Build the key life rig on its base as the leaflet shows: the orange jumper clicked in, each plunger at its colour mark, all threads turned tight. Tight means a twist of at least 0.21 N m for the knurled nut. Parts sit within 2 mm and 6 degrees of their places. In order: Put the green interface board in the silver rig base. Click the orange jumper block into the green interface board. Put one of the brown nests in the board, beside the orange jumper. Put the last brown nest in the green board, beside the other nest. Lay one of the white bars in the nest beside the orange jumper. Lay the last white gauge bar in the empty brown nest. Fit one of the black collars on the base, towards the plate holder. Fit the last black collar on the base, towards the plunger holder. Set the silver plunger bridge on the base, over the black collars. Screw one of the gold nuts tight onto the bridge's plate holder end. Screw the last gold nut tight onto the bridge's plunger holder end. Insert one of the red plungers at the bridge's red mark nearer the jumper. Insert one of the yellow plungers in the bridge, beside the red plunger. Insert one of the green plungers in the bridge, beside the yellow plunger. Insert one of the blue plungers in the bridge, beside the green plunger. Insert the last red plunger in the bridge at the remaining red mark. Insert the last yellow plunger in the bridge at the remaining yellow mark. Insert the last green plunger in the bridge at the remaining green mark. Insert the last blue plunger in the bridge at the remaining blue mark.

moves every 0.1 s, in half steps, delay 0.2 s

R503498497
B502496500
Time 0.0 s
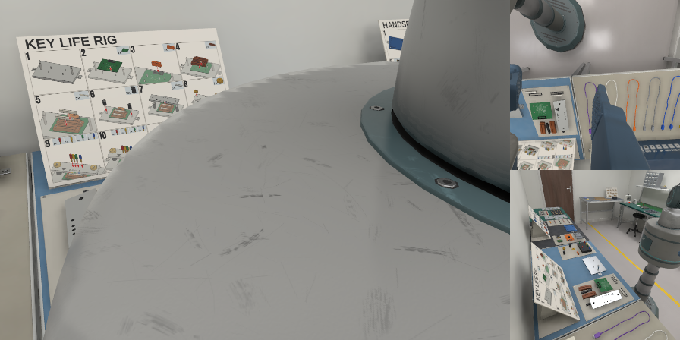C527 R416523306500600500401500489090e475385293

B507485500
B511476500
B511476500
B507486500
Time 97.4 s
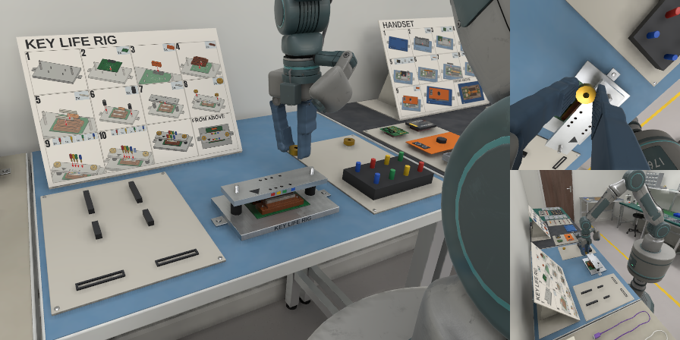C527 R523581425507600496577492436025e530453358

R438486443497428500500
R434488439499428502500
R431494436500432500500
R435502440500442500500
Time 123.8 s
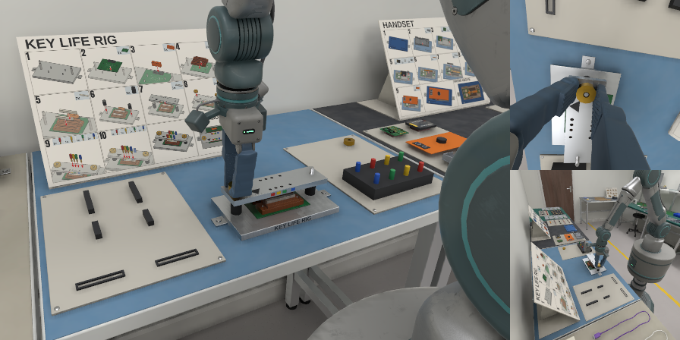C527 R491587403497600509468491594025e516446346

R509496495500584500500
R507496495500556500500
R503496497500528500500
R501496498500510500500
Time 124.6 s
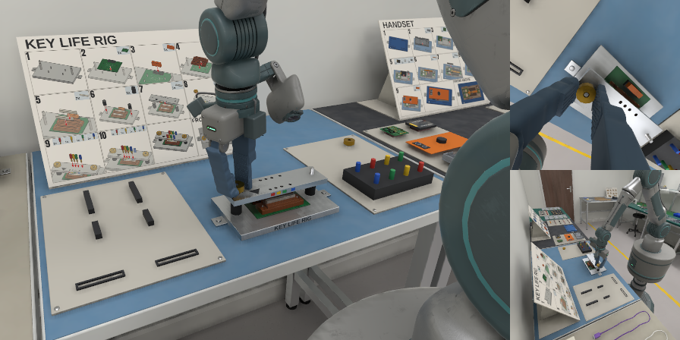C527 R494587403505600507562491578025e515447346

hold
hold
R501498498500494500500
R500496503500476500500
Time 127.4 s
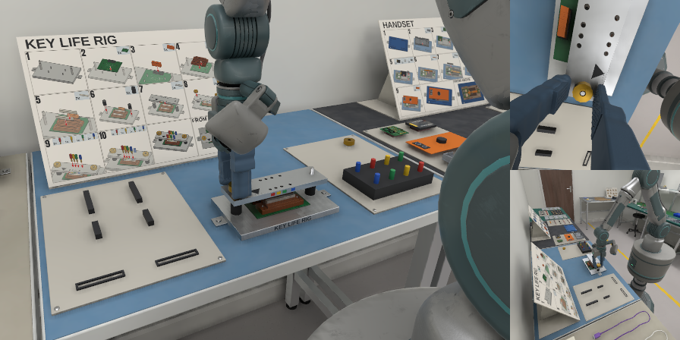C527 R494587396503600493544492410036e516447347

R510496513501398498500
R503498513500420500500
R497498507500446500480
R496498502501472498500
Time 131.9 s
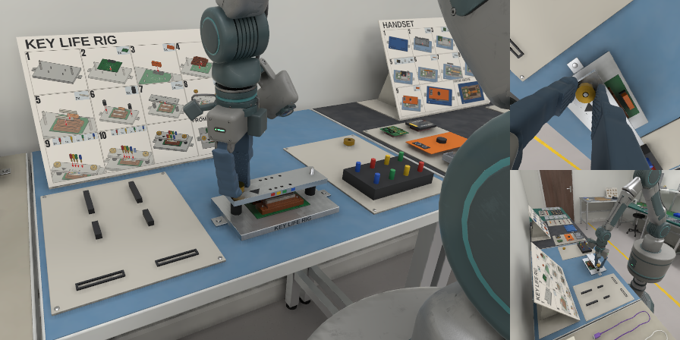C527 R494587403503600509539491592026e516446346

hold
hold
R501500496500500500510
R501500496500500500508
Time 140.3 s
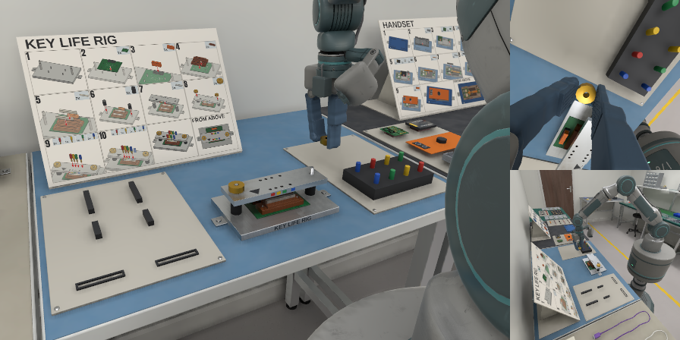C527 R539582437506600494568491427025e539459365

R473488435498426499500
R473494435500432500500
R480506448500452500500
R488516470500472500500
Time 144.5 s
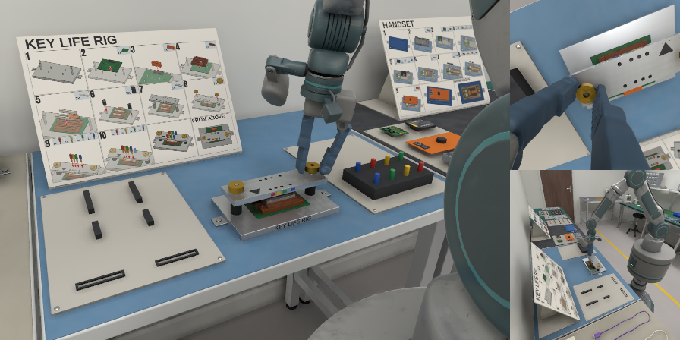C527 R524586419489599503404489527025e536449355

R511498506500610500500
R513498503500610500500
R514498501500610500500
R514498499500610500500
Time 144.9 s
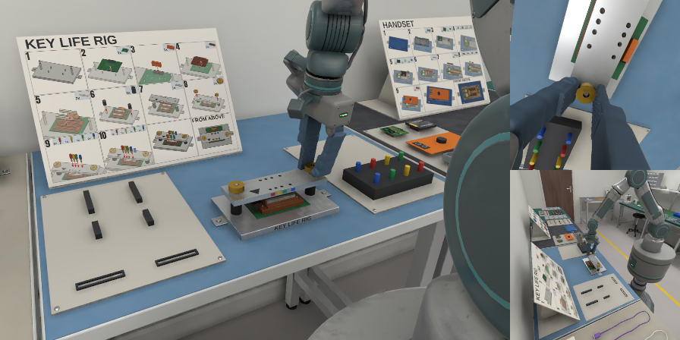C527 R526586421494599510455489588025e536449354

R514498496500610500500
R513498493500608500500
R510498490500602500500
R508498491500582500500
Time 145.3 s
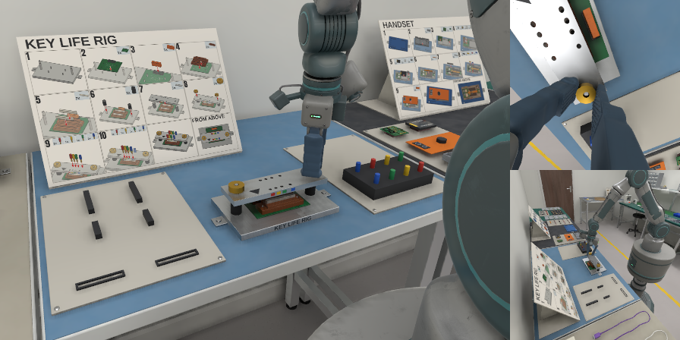C527 R529586421503599511534489594025e534448354

R505498494500556500500
R504498495500528500500
hold
R501498498
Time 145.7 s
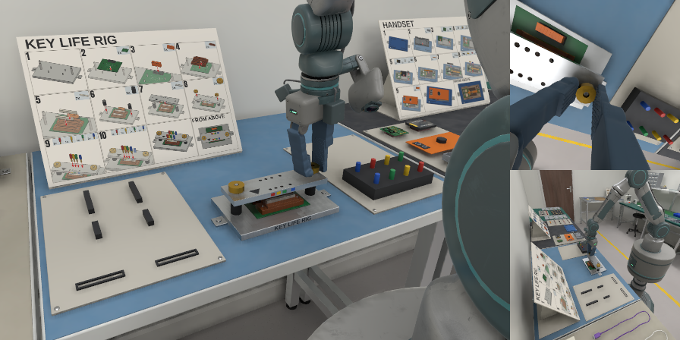C527 R530586420508599507581489558025e533449355

hold
R501498498500500500511
hold
hold
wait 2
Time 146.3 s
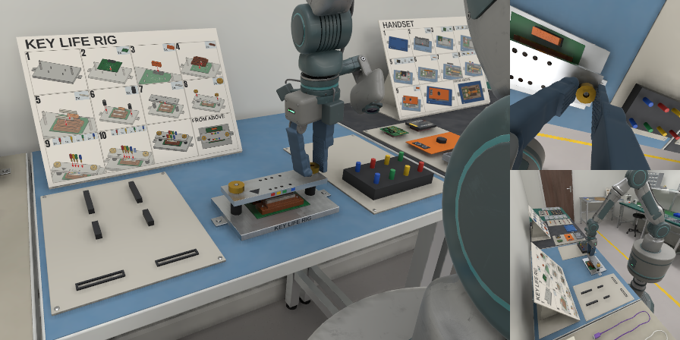C527 R530586420508599507583489554025e533449355

hold
R500498500500496500500
R502498504499478502500
R501498508499452502500
R494498511499420502500
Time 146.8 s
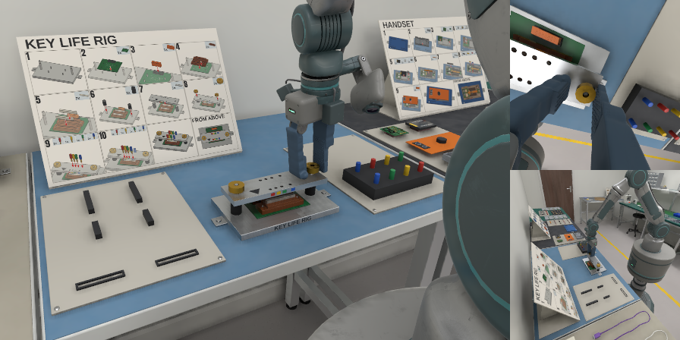C527 R530586420508599507583489555036e533449355

R488498508500398500500
R485498506500388500500
R483496502500386500500
R481498498500386500500
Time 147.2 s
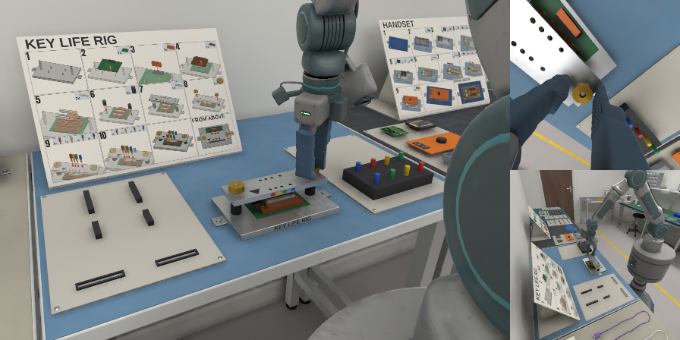C527 R530586422504600508551491585036e534449355

R482498493502384501500
R485498490502384501500
R487496487500386500500
R489498486500386500500
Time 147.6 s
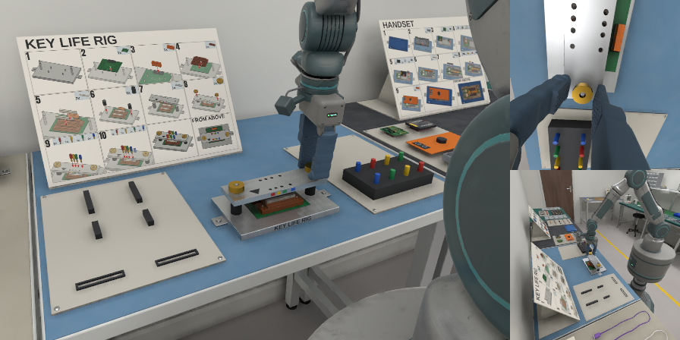C527 R525586422497600509460491591036e535450355

R491498482499384502500
R495498481499384502500
R499498479500386500500
R504498480500386500500
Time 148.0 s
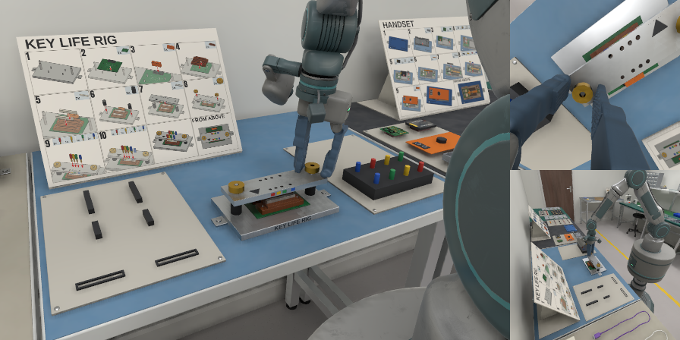C527 R523586419492600503405491529036e535450356

R506496479499386502500
R511498483499386502500
R514498486500386500500
R516498490500386500500
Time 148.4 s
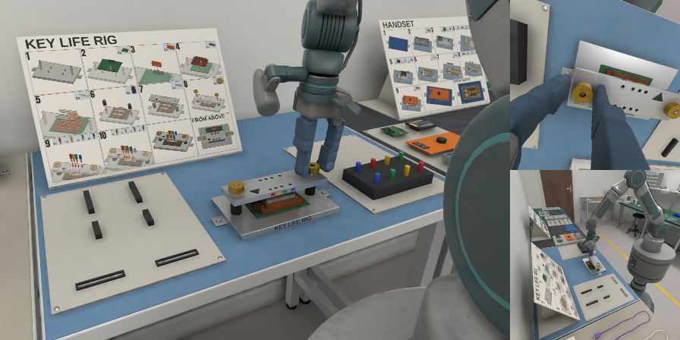C527 R523586415492600496415491448036e535450356

R516498493500384500500
R519498495501384498500
R518498499501386498500
R517496504498386499500
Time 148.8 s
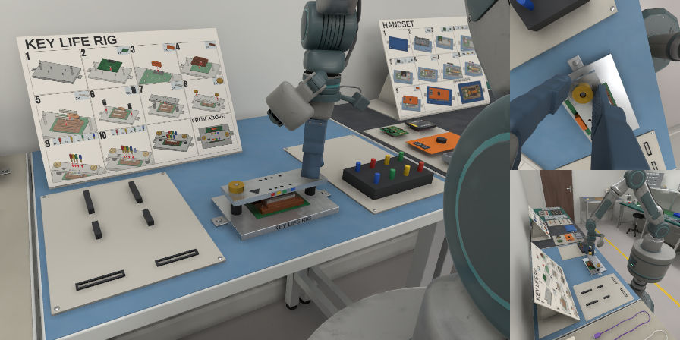C527 R526586413498600492484492402036e535450356

R517498508498386499500
R514498511501388498500
R510498510501396498500
R502496510501418498500
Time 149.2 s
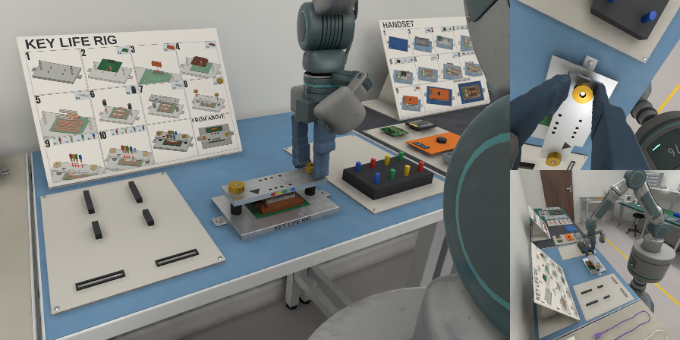C527 R530586414504600493556492417036e534450356

R497498507500444500480
R496498505500470500500
hold
hold
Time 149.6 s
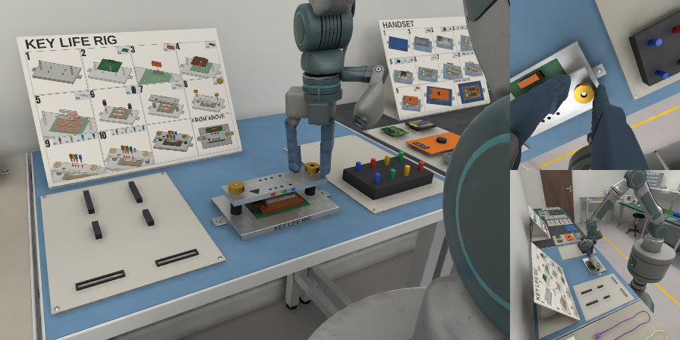C527 R531586417508600498597492475036e534450356

R501496498500506500500
R501496496500524500500
R499496492502550501500
R496496489502580501500
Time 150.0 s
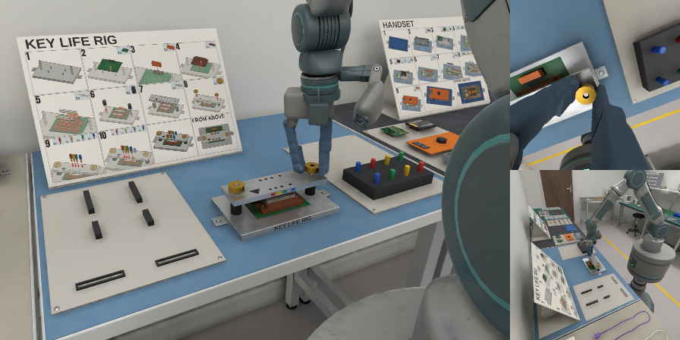C527 R531587417509600498597491479025e533450356

R494496488500604500500
R492496488498612499500
R489496491500614500500
R488496493500616500500
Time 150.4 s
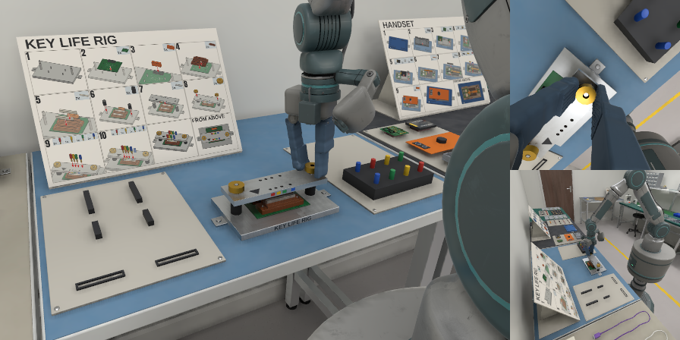C527 R530587415506600495572492431025e534451357

R488496496499614502500
R487496500499614502500
R487496503500614500500
R489496504500614500500
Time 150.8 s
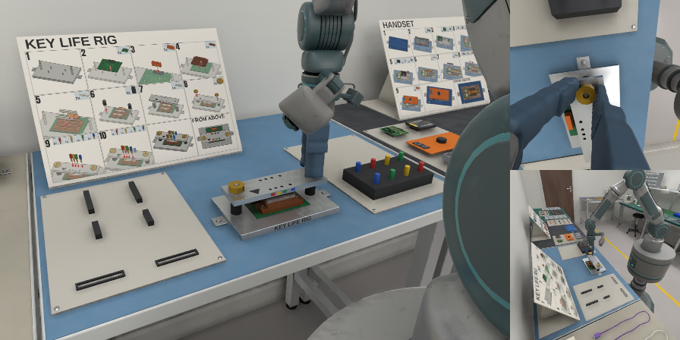C527 R527587414499600492495492400025e535451357

R489496507499614502500
R492496509502616501500
R494496511502616501500
R498496512502614501500
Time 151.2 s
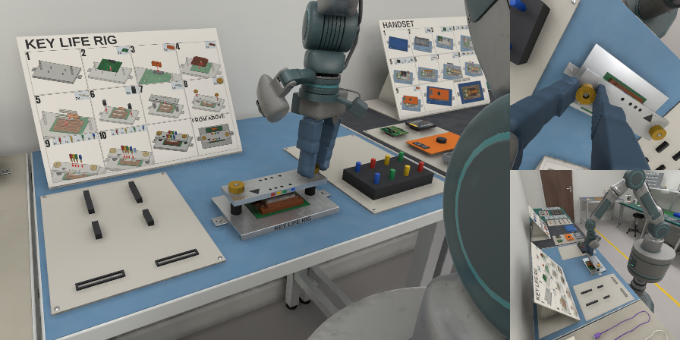C527 R524587416493600495422491438025e535451357

R501496511502614501500
R504496511500614500500
R507494511502614501500
R508494509502614501500
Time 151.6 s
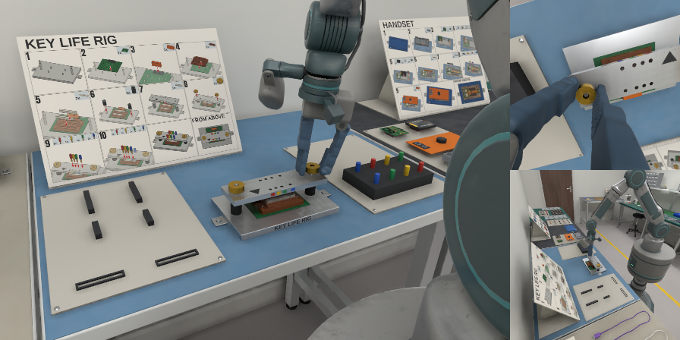C527 R524587418491600501401491508025e536450356

R509494508502614501500
R512494504500614500500
R513494503500616500500
R514494499500616500500
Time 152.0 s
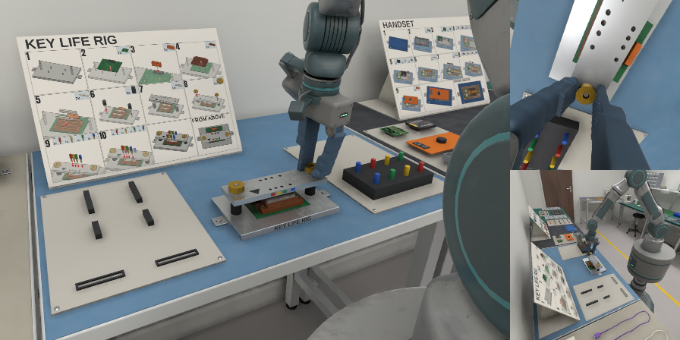C527 R525587421495600507441491580025e535449355

R514494496500614500500
R512494494500612500500
R512494492500606500500
R509494492500584500500
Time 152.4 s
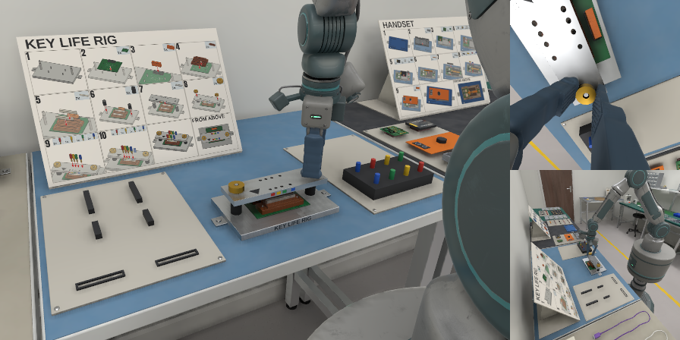C527 R528587421502600509521491597025e534449355

R505494494500558500500
R504494495500530500500
hold
hold
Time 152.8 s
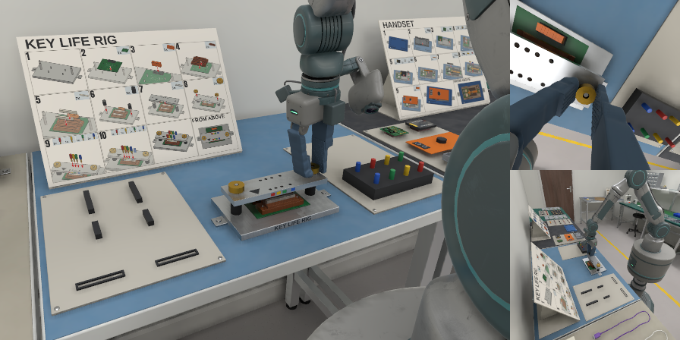C527 R530587420507600506581491558025e534450355

R501494498500500500511
hold
hold
hold
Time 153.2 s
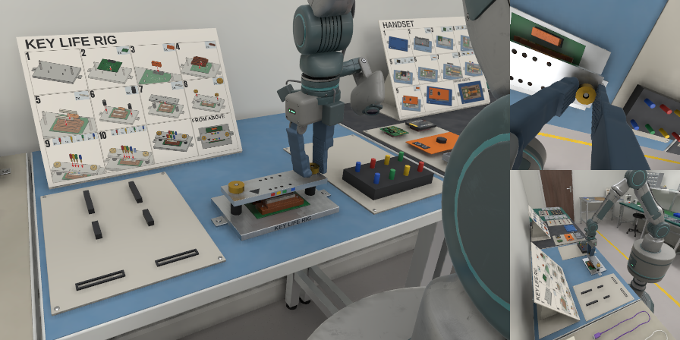C527 R530587420507600505584491554026e534450355

R498498499500496500500
R500498503500476500500
R501498508500450500500
R497498510500420500500
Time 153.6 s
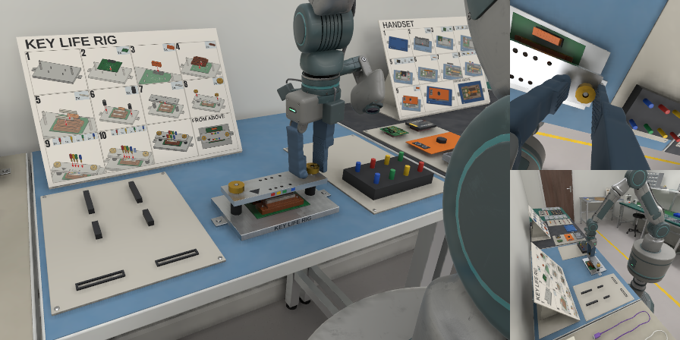C527 R530586420507600505582491557036e534449355

R490498510500398500500
R483498505503388500500
R482498501502386501500
R483496496500386500500
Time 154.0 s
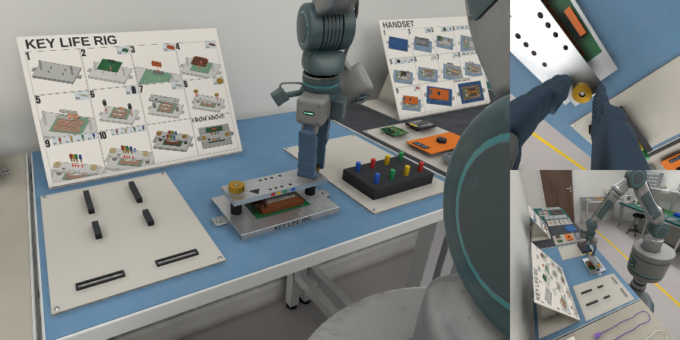C527 R529586422503600508532491594036e534450355

R484498495500386500500
R485498490502386501500
R487498487502384501500
R490496484500384500500
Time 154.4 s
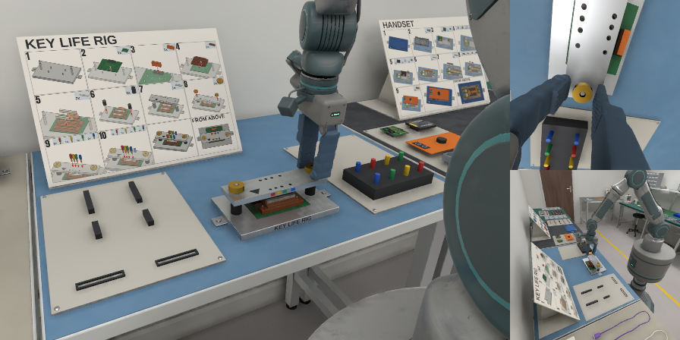C527 R525586422497600508460491591036e535449355

R491498482500386500500
R495498481499386502500
R499498479499384502500
R504498480500386500500
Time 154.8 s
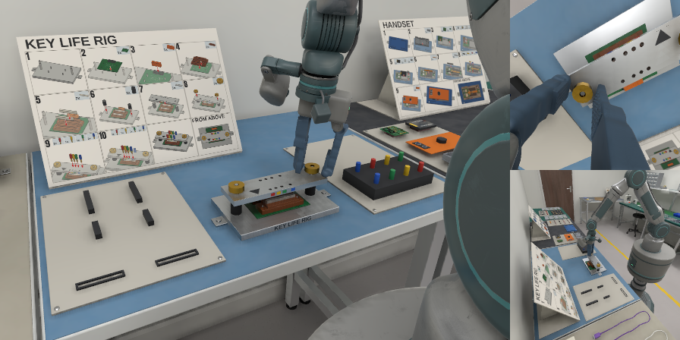C527 R523586419491600503402491519036e535450355

R505498481500386500500
R511498483500386500500
R514498486500386500500
R517498488498386499500
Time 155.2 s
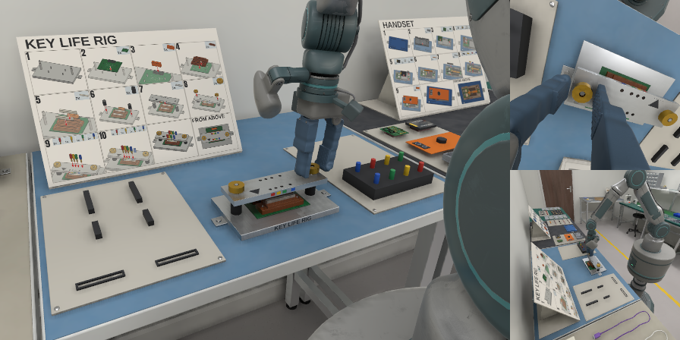C527 R523586415492600496415491448036e535450356

R518496491498384499500
R518498497500384500500
R518498499500386500500
R517498504501386498500
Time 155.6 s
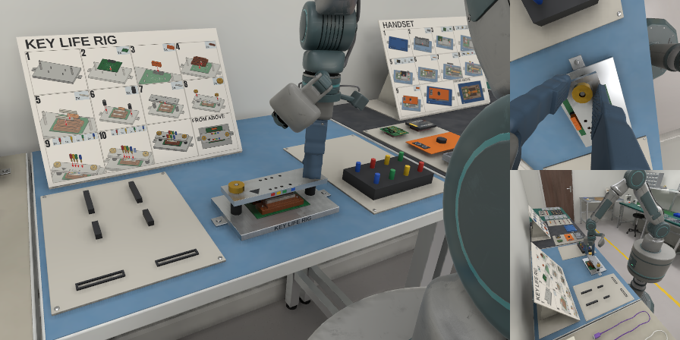C527 R526586413498600492484492402036e535450356

R515496507501386498500
R512496510500388497500
R510498513500394497500
R504498511500418500500
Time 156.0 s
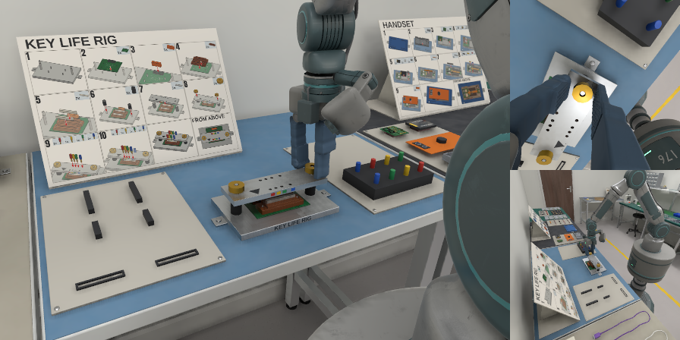C527 R530586414506600495572492431036e534450356

R497498507500444500480
R496498505500472500500
R497498500
hold
